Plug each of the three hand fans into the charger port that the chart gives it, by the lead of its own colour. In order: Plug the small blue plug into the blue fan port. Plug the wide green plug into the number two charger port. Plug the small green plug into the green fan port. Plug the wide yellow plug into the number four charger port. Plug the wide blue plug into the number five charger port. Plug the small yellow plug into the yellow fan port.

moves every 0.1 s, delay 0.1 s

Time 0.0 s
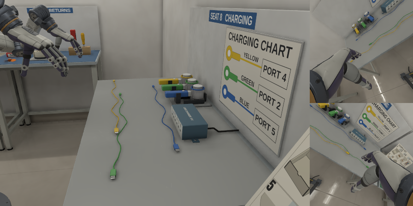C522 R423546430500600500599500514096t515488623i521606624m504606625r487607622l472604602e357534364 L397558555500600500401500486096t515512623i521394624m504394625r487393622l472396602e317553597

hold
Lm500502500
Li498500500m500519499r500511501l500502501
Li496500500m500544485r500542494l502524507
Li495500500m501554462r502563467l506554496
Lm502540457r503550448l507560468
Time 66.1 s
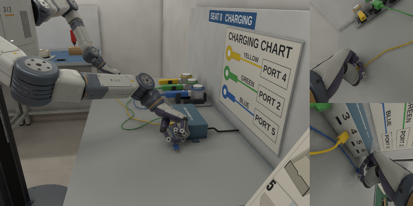C522 R523605424507586450599498510000t517540606i519552607m507543568r490541561l479540555e434542393 L448610582508599490403506477000t518463605i519449608m506457571r490460563l478461557e381502621

hold
Rt500498500i500502500m500500501r500500501l500499501
Rt500492502i499510501m500500502r500500502l500499503
Rt500490499i498514501l500498503
Rt500489501i498513500m500500502r500500502l501499503
Ri499509500m500500504r500500502l500500502
Rt500497501i500504500r500500502
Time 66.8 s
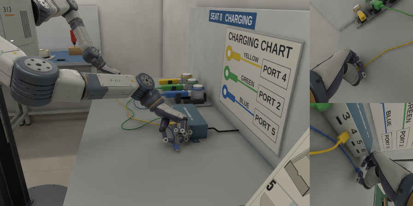C522 R523605424507586450599498510009t517530606i517565608m507543571r490541563l479538558e434542393 L448610582508599490403506477000t518463605i519449608m506457571r490460563l478461557e381502621

Ri500501500r500500502
R501500501i500498500
R500498503499499500500r500499501
R499494504497498501500
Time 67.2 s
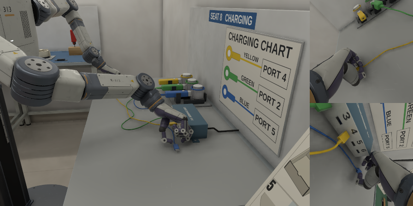C522 R524605424507586450599498511013t517527607i517568608m507543574r490541566l478539560e434542393 L448610582508599490403506477000t518463605i519449608m506457571r490460563l478461557e381502621

R498488504497498501500
R499482503
R500484502
R499491502
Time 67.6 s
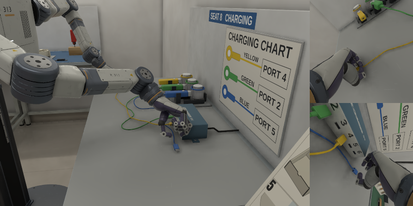C522 R523599425508585447599498513013t517527607i517567608m507543574r490540566l478539560e435540392 L448610582508599490403506477000t518463605i519449608m506457571r490460563l478461557e381502621

R499497502500499500500
hold
R501500500
hold
R501501500
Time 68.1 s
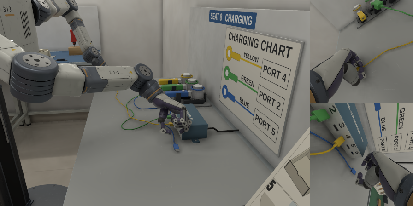C522 R523598426509585448599499514013t517527607i517567608m507543574r490540566l478539560e435539392 L448610582508599490403506477000t518463605i519449608m506457571r490460563l478461557e381502621

R501504500
R501509499500501500500
R501514498
R501518498
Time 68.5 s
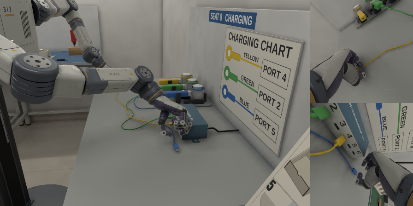C522 R523600425508585448599498513013t517527607i517567608m507543574r490540566l478539560e435540392 L448610582508599490403506477000t518463605i519449608m506457571r490460563l478461557e381502621

R501518499
R501515500501500500500
R500513501
R499513502
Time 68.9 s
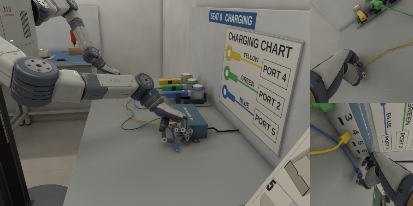C522 R524605424509586449599497512013t517527607i517567608m507543574r490540566l478539560e434543394 L448610582508599490403506477000t518463605i519449608m506457571r490460563l478461557e381502621

hold
hold
hold
hold
hold
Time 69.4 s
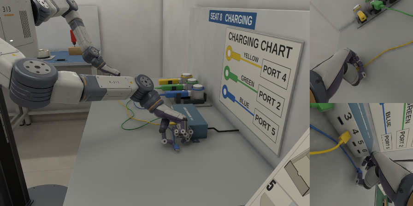C522 R524606424509586451599496512013t517527607i517568608m507543574r490540566l478539560e434544393 L448610582508599490403506477000t518463605i519449608m506457571r490460563l478461557e382502621

R498507503
R498505503t500504500i501495500
R499504503
R499504503t500504500i501495500
R498504503i501495500
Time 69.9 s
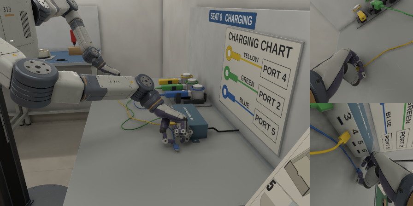C522 R524606424509586450599497512008t517530607i518564608m507543574r490540566l478539560e434543393 L448610582508599490403506477000t518463605i519449608m506457571r490460563l478461557e381502621

R498503503t500502500i501495500
Ri501495500
Rt500502500i501494500
R498503503t500503500i501494500
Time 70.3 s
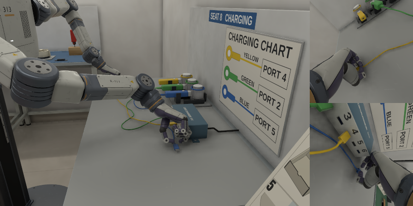C522 R524606424508586450599497511004t517533607i518560608m507543574r490540566l478539560e434543393 L448610582508599490403506477000t518463605i519449608m506457571r490460563l478461557e381502621

Rt500503499i501494499
R499502503t500503499i501494499
Rt500503500
Rt500503500
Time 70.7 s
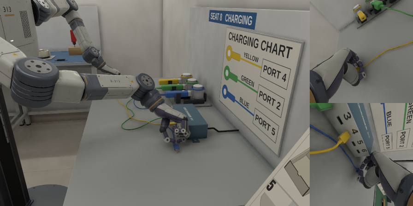C522 R524605424508586449599498511000t517536606i519553608m507543574r490540566l478539560e434543394 L448610582508599490403506477000t518463605i519449608m506457571r490460563l478461557e381502621

R498503504t500503500
Rt500504500
Rt500504500
Rt500500499
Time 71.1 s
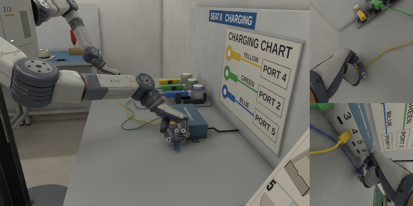C522 R524605424508586449599498511000t517540607i519552608m507543574r490540566l478539560e434543394 L448610582508599490403506477000t518463605i519449608m506457571r490460563l478461557e381502621

Rt500501498i500496498m500500498r500501498l501500499
R500500501500500500500i501496498m500500497r500500497l501500497
Rm500500497r500500497
Rm500500497r500500497l500500498
Rm500500497r500501498l500501498
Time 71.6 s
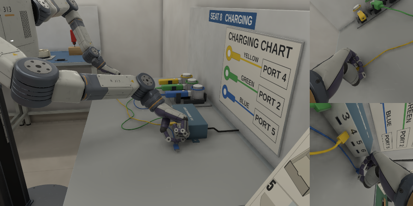C522 R524605424507586450599498511000t517540606i520551608m507544571r490540563l479539557e434543393 L448610582508599490403506477000t518463605i519449608m506457571r490460563l478461557e381502621

R500500500500500500500r500501498
hold
Ri500498499
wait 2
Rt501501500i500500499
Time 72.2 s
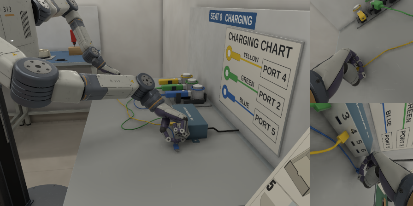C522 R524605424507586450599498510000t517539606i519551608m507543568r490541561l479540555e434543393 L448610582508599490403506477000t518463605i519449608m506457571r490460563l478461557e381502621

Rt500495501i499507500m500500502r500500502l500500502
Rt500490501i498514500m499501504l500499503
Rt500488500i498514500
Rt500492500i499510500m500500502r500500502l500499503
Ri499504500m500500502
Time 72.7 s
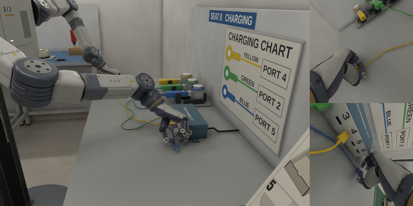C522 R524605424507586450599498511008t517531606i518563608m506544572r490541563l478539558e434543393 L448610582508599490403506477000t518463605i519449608m506457571r490460563l478461557e381502621

Rr500500502
Rm500500502r500500502
R500499502499499500500
R499496504498498500500
R499490504497498500500
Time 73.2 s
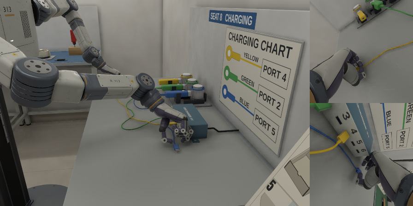C522 R523605424508586450599498511013t517527606i517567608m506544574r490541566l478539560e434543393 L448610582508599490403506477000t518463605i519449608m506457571r490460563l478461557e381502621

R499484503
R499484503499499501500
R499488503
R500494502
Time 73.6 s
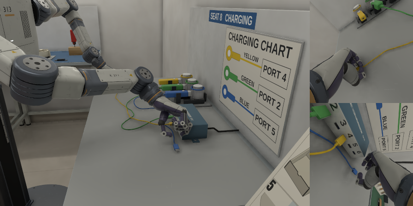C522 R523599425509585448599498514013t517527606i517567608m506544574r490541566l478539560e434541392 L448610582508599490403506477000t518463605i519449608m506457571r490460563l478461557e381502621

hold
hold
R501504499
R501509498
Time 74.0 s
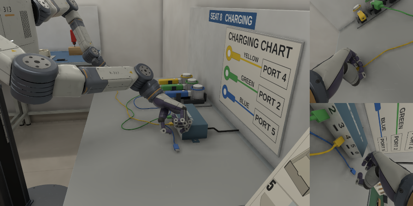C522 R523598426508585447599499514013t517527606i517567608m506544574r490541566l478539560e435540392 L448610582508599490403506477000t518463605i519449608m506457571r490460563l478461557e381502621

R501515498500501499500
R501518498501502499500
R501518498
R501515499
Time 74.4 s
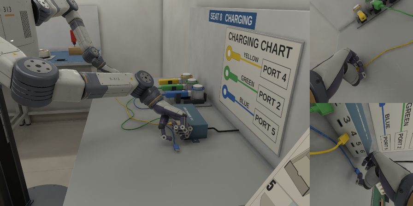C522 R523604425508585448599498512013t517527606i517568608m506544574r490541566l478539560e434543393 L448610582508599490403506477000t518463605i519449608m506457571r490460563l478461557e381502621

R500512500
R499511502i500499500
hold
hold
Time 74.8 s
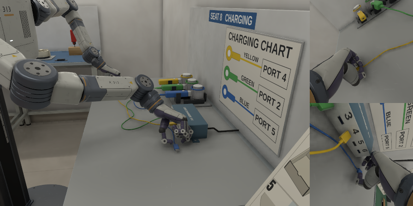C522 R524606424509586450599496511014t517527606i517568608m506544574r490541566l478539560e433544394 L448610582508599490403506477000t518463605i519449608m506457571r490460563l478461557e382502621

hold
Ri500498500
hold
R498507502
R498505502t500505500i501494500
R499504502i501495500
Ri501495500
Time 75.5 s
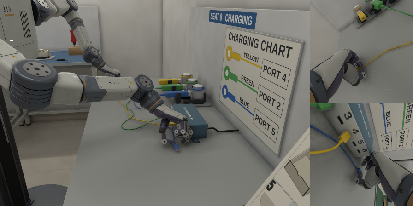C522 R524606424509586450599496511012t517528607i517566608m506544574r490541566l478539560e433544394 L448610582508599490403506477000t518463605i519449608m506457571r490460563l478461557e381502621

R498504503i501495500
R498503503t500501500i501495500
Rt500502500i501494500
Rt500503500i501494500
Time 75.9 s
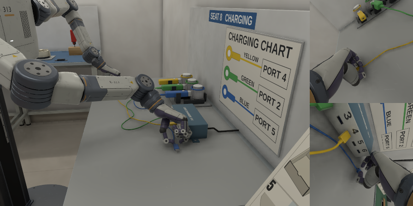C522 R524606424508586449599497511005t517532607i518561608m506544574r490541566l478539560e433544394 L448610582508599490403506477000t518463605i519449608m506457571r490460563l478461557e381502621

R498503503t500503500i501494500
Rt500503500i501494499
R498502503t500503500i500495499
Rt500503500
